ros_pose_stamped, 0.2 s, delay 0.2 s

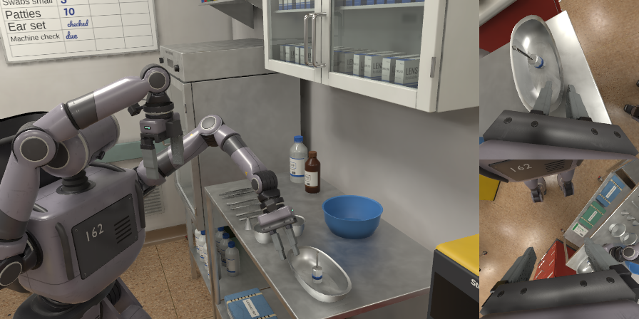R 340 31 1222, 0 0 -100, 0 100 0, 94. L 578 216 928, 47 -35 -81, -88 -29 -38, 29. Camera 937 -738 1558, -43 84 -33, 90 44 -6
right_pose: {position: {x: 0.3399, y: 0.0307, z: 1.2217}, orientation: {x: 0.000, y: 1.000, z: 0.001, w: 0.000}}
right_gripper: {position: 0.0940}
left_pose: {position: {x: 0.5781, y: 0.2161, z: 0.9281}, orientation: {x: -0.742, y: 0.596, z: -0.305, w: 0.011}}
left_gripper: {position: 0.0291}

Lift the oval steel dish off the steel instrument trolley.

right_pose: {position: {x: 0.3399, y: 0.0306, z: 1.2217}, orientation: {x: 0.000, y: 1.000, z: 0.001, w: 0.000}}
left_pose: {position: {x: 0.5847, y: 0.2119, z: 0.9149}, orientation: {x: -0.742, y: 0.596, z: -0.306, w: 0.012}}
left_gripper: {position: 0.0241}
